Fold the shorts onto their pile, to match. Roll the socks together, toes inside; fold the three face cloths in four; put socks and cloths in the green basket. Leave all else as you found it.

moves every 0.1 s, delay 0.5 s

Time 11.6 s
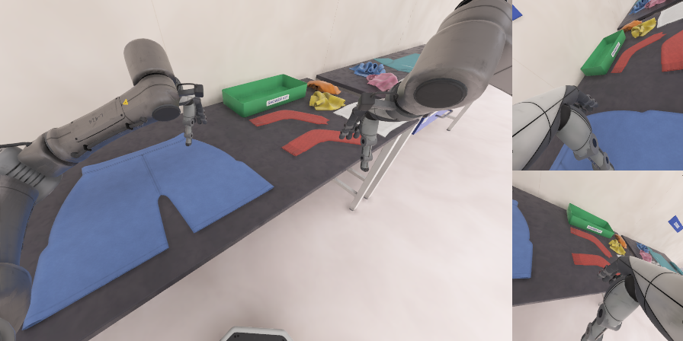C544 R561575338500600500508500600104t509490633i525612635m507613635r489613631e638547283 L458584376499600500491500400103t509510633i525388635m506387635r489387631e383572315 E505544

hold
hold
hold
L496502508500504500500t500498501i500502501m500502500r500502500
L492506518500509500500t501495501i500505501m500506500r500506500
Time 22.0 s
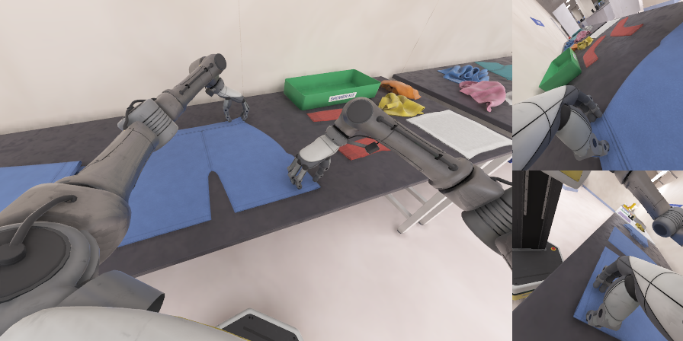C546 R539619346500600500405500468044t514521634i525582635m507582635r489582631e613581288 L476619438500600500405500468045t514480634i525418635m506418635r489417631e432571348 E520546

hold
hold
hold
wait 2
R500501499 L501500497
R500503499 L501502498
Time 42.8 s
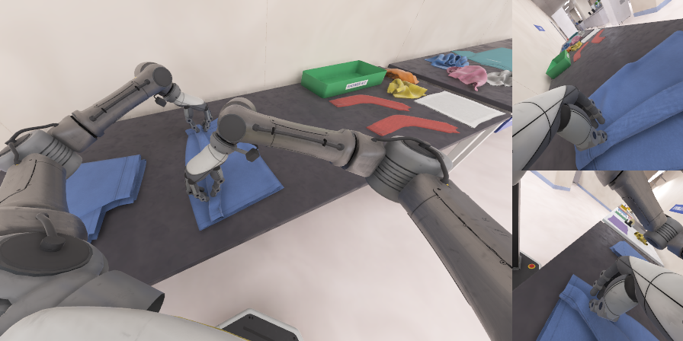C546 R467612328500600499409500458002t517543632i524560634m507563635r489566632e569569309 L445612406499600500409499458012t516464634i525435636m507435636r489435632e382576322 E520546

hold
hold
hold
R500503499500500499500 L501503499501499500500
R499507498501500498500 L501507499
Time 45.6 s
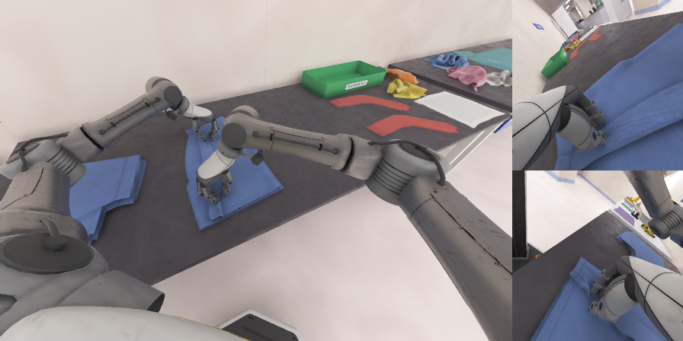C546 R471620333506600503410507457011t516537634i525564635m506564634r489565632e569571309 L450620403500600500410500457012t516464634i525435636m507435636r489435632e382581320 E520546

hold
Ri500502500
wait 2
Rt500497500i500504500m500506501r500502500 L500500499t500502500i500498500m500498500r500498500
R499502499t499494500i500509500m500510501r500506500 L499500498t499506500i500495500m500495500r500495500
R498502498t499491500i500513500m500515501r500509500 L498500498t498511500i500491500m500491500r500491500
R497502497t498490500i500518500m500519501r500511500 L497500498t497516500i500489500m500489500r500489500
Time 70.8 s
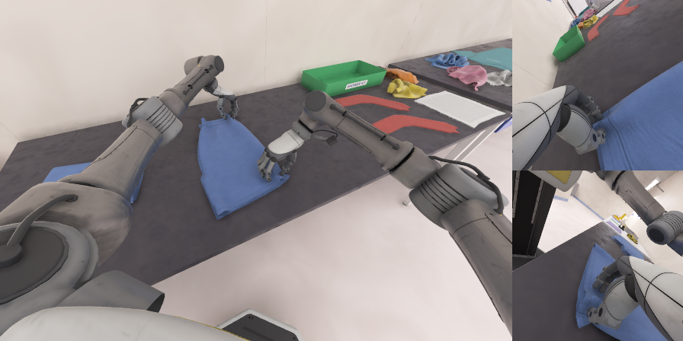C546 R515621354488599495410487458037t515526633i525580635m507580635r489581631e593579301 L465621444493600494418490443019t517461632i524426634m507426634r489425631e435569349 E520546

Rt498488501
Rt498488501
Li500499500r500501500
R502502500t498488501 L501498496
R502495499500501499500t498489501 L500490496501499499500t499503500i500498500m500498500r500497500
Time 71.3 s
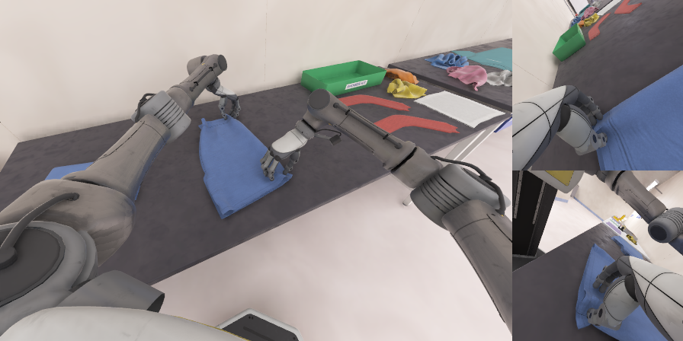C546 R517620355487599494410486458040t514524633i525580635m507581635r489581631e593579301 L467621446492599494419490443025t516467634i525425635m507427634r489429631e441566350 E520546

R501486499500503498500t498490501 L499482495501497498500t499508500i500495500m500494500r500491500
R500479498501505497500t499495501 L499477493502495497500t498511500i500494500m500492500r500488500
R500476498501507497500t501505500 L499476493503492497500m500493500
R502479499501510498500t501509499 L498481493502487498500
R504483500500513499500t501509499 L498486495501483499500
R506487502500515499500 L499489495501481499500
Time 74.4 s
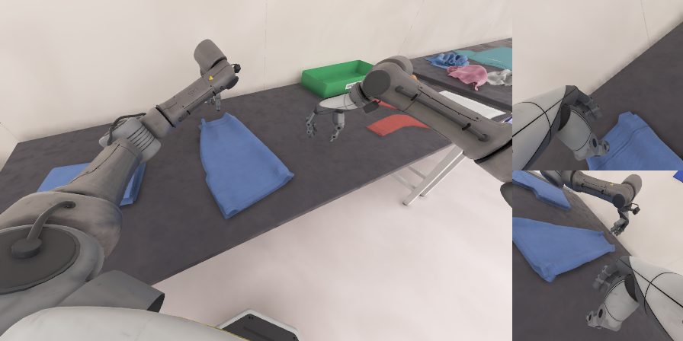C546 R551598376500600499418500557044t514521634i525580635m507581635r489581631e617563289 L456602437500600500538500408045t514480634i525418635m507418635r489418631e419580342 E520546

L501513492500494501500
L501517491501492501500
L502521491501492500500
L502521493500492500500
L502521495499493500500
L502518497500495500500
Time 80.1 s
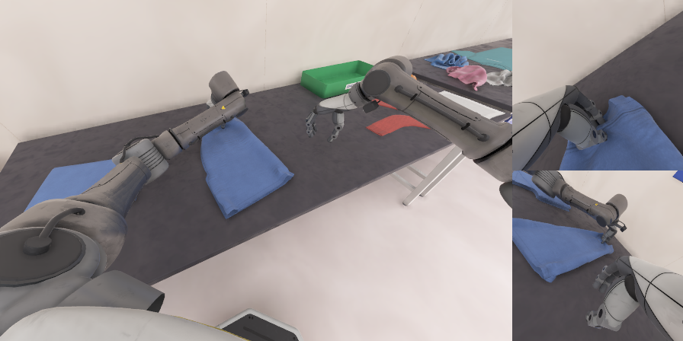C546 R551598376499600499418500557044t514521634i525580635m507581635r489581631e617563290 L459621430499600501555501416010t516464635i525437636m506438636r489441632e421593339 E520546

Lt505463479r500501500
Lt505463479i496524489
Lt505463479m500514494
Lt505463478i496524488
Lt505462478
L501497498t505462478i496525488m498514493r500501500
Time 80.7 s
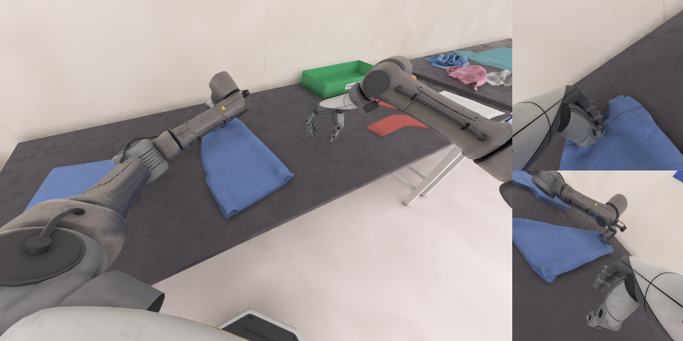C546 R551598376499600499418500557044t514521634i525580635m507581635r489581631e617563290 L459621429499600500555501416000t518455633i525440635m506440635r489445632e421593339 E520546

L503494495500500499500t505462478
L506490491t505462478
L507483488500500499500t505462478
L509478486t505462478
L509477485t505462478
L510479485499500500500t505462478
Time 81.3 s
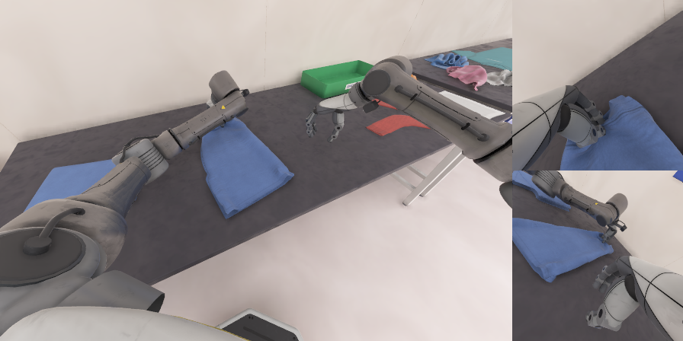C546 R551598376499600499418500557044t514521634i525580635m507581635r489581631e617563290 L460621429499600500555501416000t518455633i525440636m508440635r489446632e421593339 E520546

L510479485t505462478
L510481485t505462478
L510483485t505462478
L509486486t505462478
L507489489t505462478
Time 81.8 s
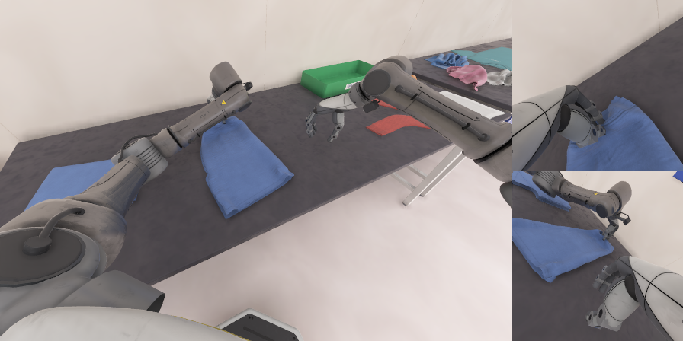C546 R551598376499600499418500557044t514521634i525580635m507581635r489581631e617563290 L464612423501600501555500416000t518455633i524440636m506441635r489446632e421592339 E520546

L504493493t505462478
L502496496t505462478
Lt505462478
Lt505462478
Lt505462478
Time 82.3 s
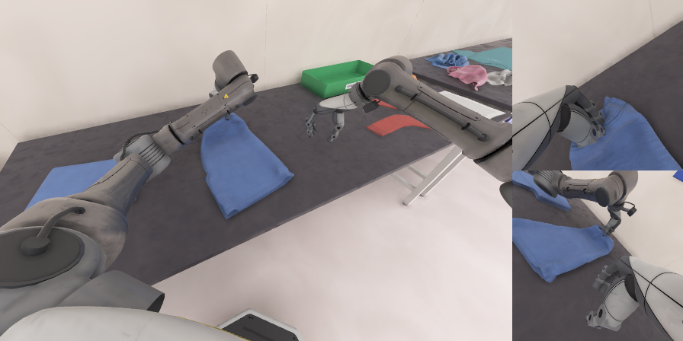C546 R551598376499600499418500557044t514521634i525580635m507581635r489581631e617563290 L468603416501600500555500417000t518455633i524440636m506441635r489447632e423591340 E520546

Lt505462478
L501498498t505462478
L503492495t505462478
L506485491t505462478e500490504
L509478486t505462478e489471508
L511474483t505462478e481456509
L512473480500500500500t505462478e481450508
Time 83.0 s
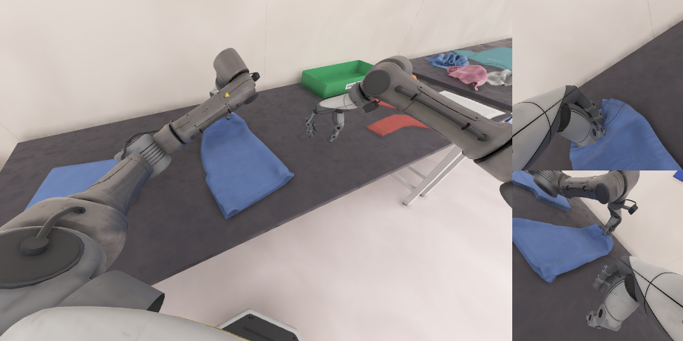C546 R551598376499600499418500557044t514521634i525580635m507581635r489581631e617563290 L469602415501600500555499416000t518455633i524440636m506441635r489447632e423591340 E520546

L513476479t505462478e486453506
L513479478t505462478e492458505
L514480478t505462478e497463504
L515481476t505462478e499463503
L516482475t505462478e501463503
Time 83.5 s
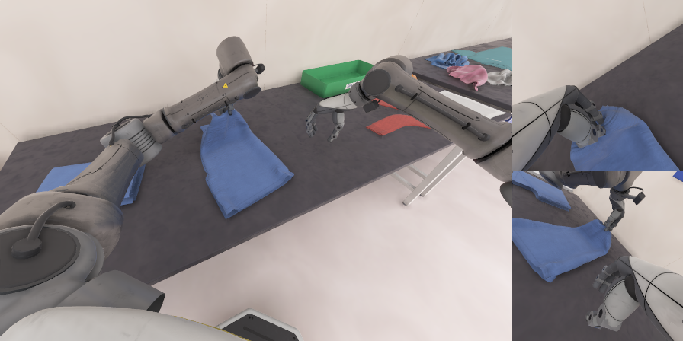C546 R551597376499600499418500557044t514521634i525580635m507581635r489581631e617563290 L473593409500600500555500416000t518455633i524440636m506441635r489447632e419581342 E520546

Re498502501 L517484473t505462478e504466502
L518486473t505462478e508470502
L517490473500500500500t505462478e507472501
L517495473500500501500t505462478e511477502
L517499473501500501500t505462478e512482502
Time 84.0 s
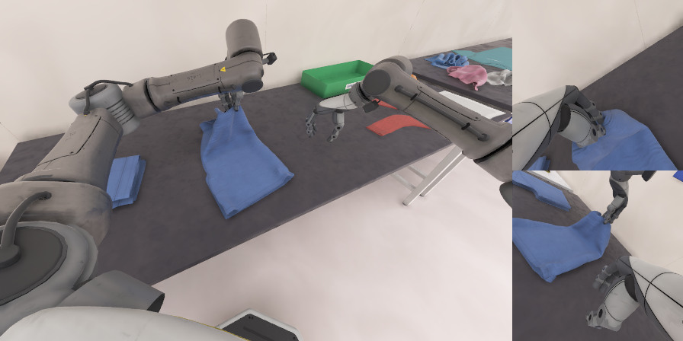C546 R551598376499600499418500557044t514521634i525580635m507581635r489581631e617563290 L480584398500600501555501416000t518455633i524440636m506441635r489447632e414559345 E520546

L517503474502500501500t505462478e513484502
L517508474502500502500t505462478e515488503
L517511474502500502500t505462478e517491504
L515514475502500502500t505462478e517494504
L513515478502500501500t505463478e516495503
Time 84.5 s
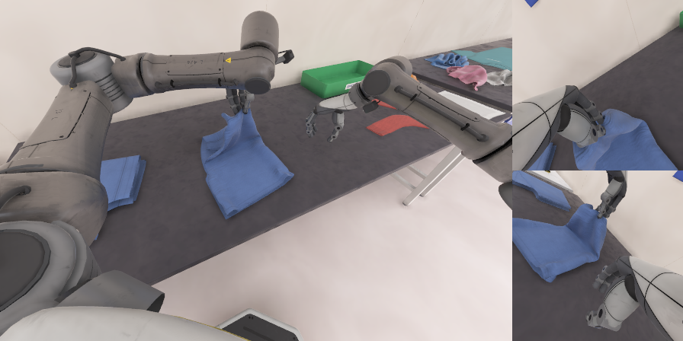C546 R551598376499600499418500557044t514521634i525580635m507581635r489581631e616563290 L488580386499600501555501417000t518455633i524440636m506441635r489447632e416544345 E520546

L510513483501500501500t505463478e513493502
L508510487t505463478e511491501
Lt505462478e507492500
L501501497500500500500t505462478
Lt505463478
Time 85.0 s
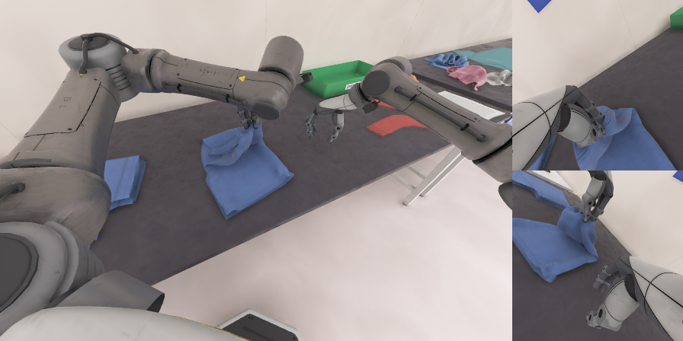C546 R551598376499600499418500557044t514521634i525580635m507581635r489581631e616563290 L497586373496600506555507417000t518455633i524440636m506441635r489447632e424537346 E520546

Lt505463478m499514493
Lt505462478
Lt505462478
Lt505463478
L501500497t505463478
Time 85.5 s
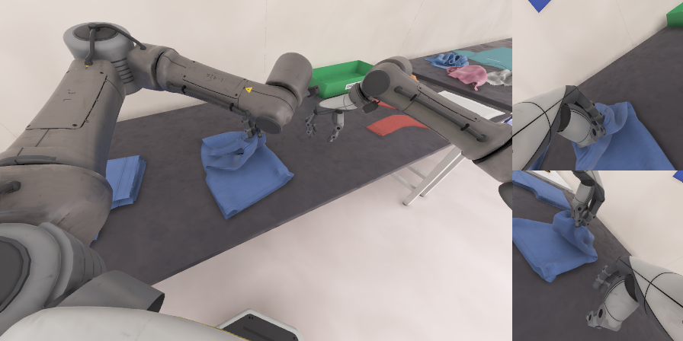C546 R551598376499600499418500557044t514521634i525580635m507581635r489581631e616563290 L500589369495600507555509417000t518455633i524440636m506441635r489447632e428533347 E520546

L504503493501500501500t505463478e508493500
L507507488502500501500t505463478e513488500
L510510484502500501500t505463478e519486500
L511513482502500502500t505463478e523489501
L511514481502500502500t505463478e526489500
L511514481502500502500t505463478e528489499
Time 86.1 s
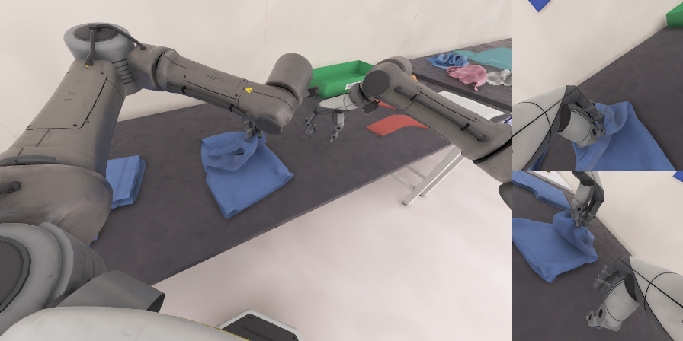C546 R551598376499600499418500557044t514521634i525580635m507581635r489581631e616563290 L500590368495600507555509417000t518455633i524440636m505442635r489447632e428534347 E520546

L512514481502500501500t505463478e527489499
L511515482502500501500t505463478e529490498
L511515482502500502500t505463478e531490497
L510515482502500502500t505463478e532491496
L510515482502500501500t505463478e532493495
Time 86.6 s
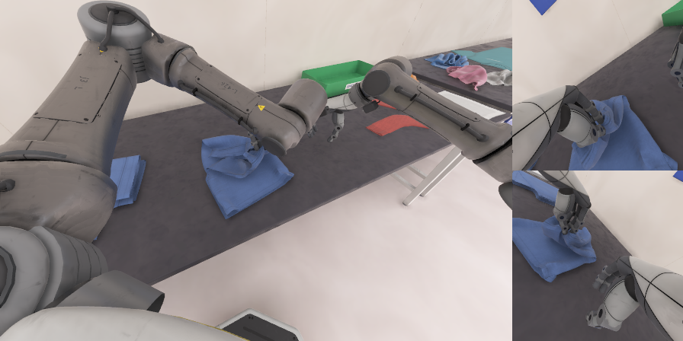C546 R551598376499600499418500557044t514521634i525580635m507581635r489581631e616563290 L505596361492599511555514417000t518455633i524440636m505442635r489447632e437527347 E520546

L510515483502500501500t505463478e534492493
L511516483502500501500t505463478e536493492
L510515484502500502500t505463478e534497492
L509515485502500502500t505463478e524513499
L507513487t505463478e508536509
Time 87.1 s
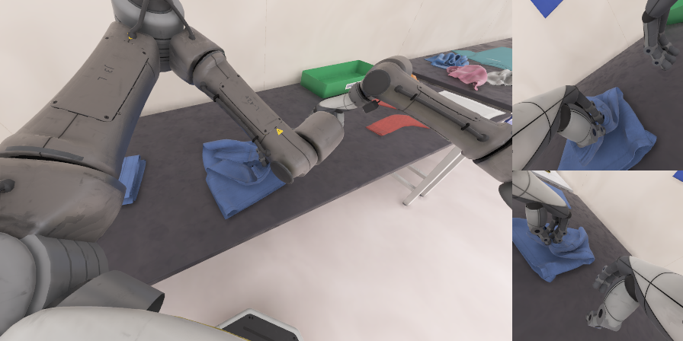C546 R551598376499600499418500557044t514521634i525580635m507581635r489581631e616563290 L511605352490598516554519418000t518455633i524440636m505442635r489447632e453521345 E520546

L506510490501501500500t505463478e497545514
L503507493t505463478e495539511
Lt505463478e496523506
Lt505463478
Lt505463478
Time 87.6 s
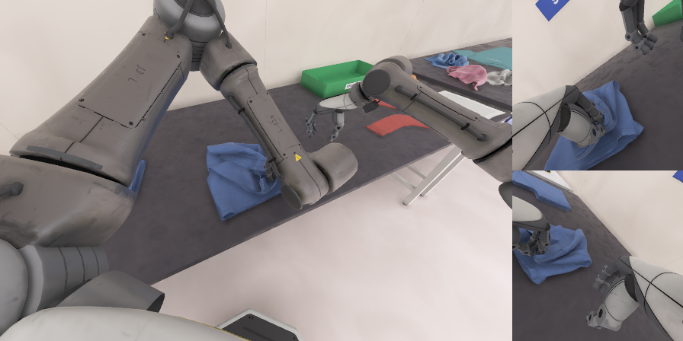C546 R551598376499600499418500557044t514521634i525580635m507581635r489581631e616563290 L516613344487597520553524419000t518455633i524439636m505442635r489447632e469519343 E520546

Lt505463478
Lt505463478
Lt505463478
L499500499t505463478
Lt505463478
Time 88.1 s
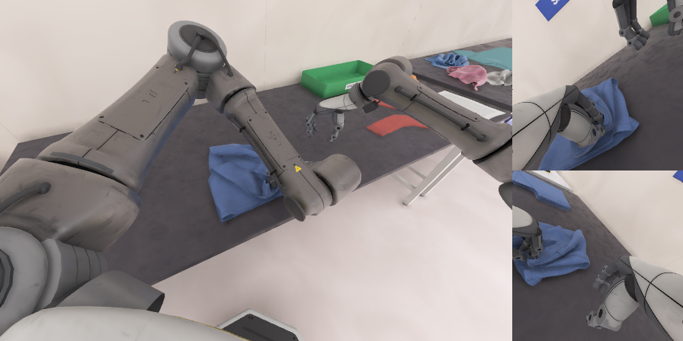C546 R551598376499600499418500557044t514521634i525580635m507581635r489581631e616563290 L517616342487597520553524419000t518455633i524439636m505442635r489447632e469534347 E520546

Lt505463478
L499499500t505463478
Lt505463478
L499499499t505463478
L498496501t505463478e499495499
L496490506499499499500t505463478e495482497
L492483511498499499500t505463478e488468495
L488476516497500498500t505463478e480457492
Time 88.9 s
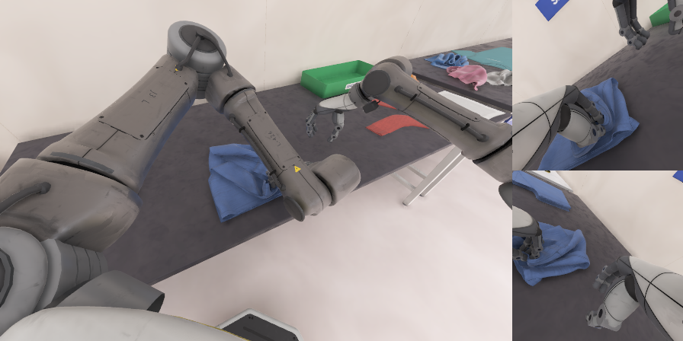C546 R551598376499600499418500557044t514521634i525580635m507581635r489581631e616563290 L517616342487597520553524419000t518455633i524439636m505442635r489447632e468534347 E520546

L486472520496500497500t505463479e476452488
L485472522496499497500t505463479e470460490
L485472523496499498500t505463479e468475493
L484474524496500498500t505463478e464485496
L484474524497500498500t505463478
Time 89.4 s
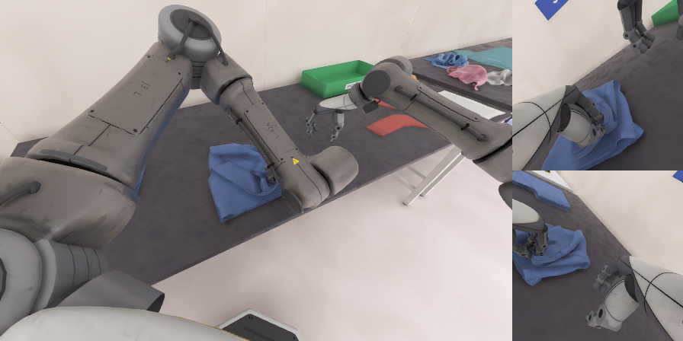C546 R551598376499600499418500557044t514521634i525580635m507581635r489581631e616563290 L516614344487597519553523419000t518455633i524440636m505442635r489447632e466527345 E520546

L483473524497500498500t505463479
L483472525497500498500t505463479
L482472525497500497500t505463479
L482474526498500498500t505463478
L482475526498500498500t505463478
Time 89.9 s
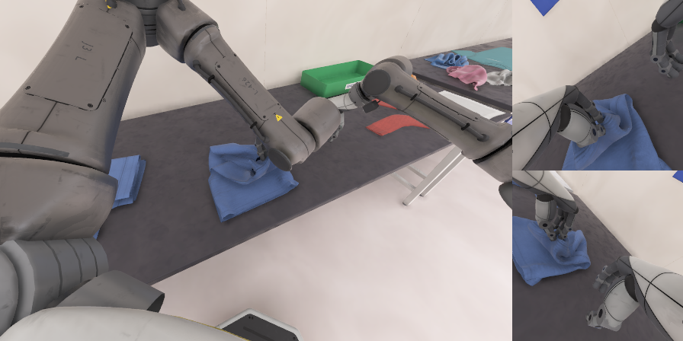C546 R551598376499600499418500557044t514521634i525580635m507581635r489581631e616563290 L508599356492599512555514417000t518454633i524440636m505442635r489447632e450509341 E520546

L482478526497500498500t505463478
L482482527497500498500t505463479
L482488527498500498500t505463479
L482494526499499498500t505463478
L481499527499499499500t505463478
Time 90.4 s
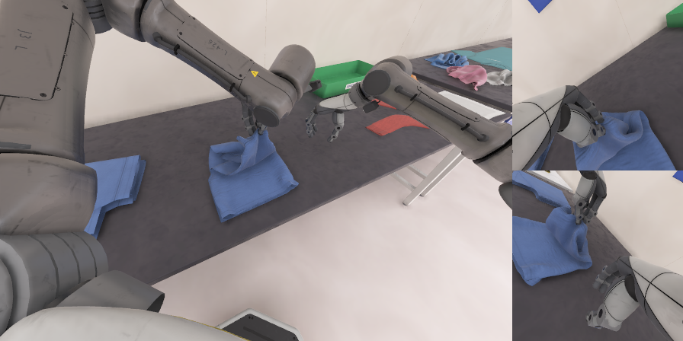C546 R551598376499600499418500557044t514521634i525580635m507581635r489581631e616563290 L500585370496600506555507417000t518454633i524440636m505442635r489447632e432504337 E520546

L481505528t505463478
L481510528t505463478
L481514528t505463479
L481516528t505463479
L482519528t505463478
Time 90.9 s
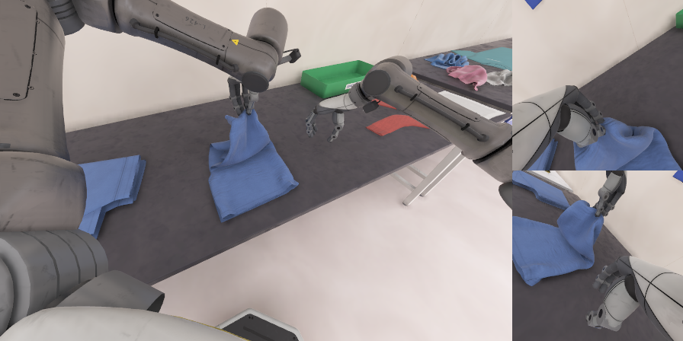C546 R551598376499600499418500557044t514521634i525580635m507581635r489581631e616563290 L490578384499600501555501417000t518454633i524440636m505442635r489447632e421505335 E520546

L482520527t505463478
L483519526t505463478
L484519524t505463478
L485520523t505463478e503513506
L485522523t505463478
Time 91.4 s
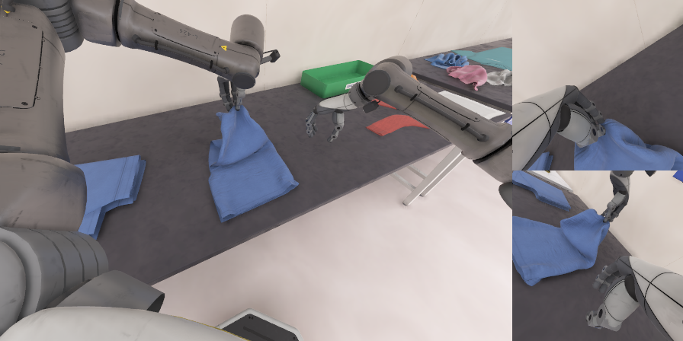C546 R551598376499600499418500557044t514521634i525580635m507581635r489581631e616563290 L481583397500600499556500417000t518454633i524440636m505442635r489447632e416512336 E520546

L486523522t505463478
L486524521t505463478
L486525521t505463478
L487526520t505463478
L489525518t505463479
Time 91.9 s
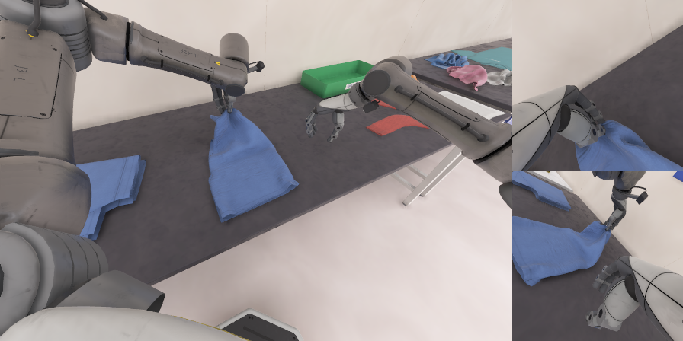C546 R551598376499600499418500557044t514521634i525580635m507581635r489581631e617563290 L471595413500600500556500417000t518454633i524440636m505442635r489447632e415519339 E520546

L491522514t505463479
L493517510t505463478
L495511506t505463478e507508504
Lt505463478
Lt505463479
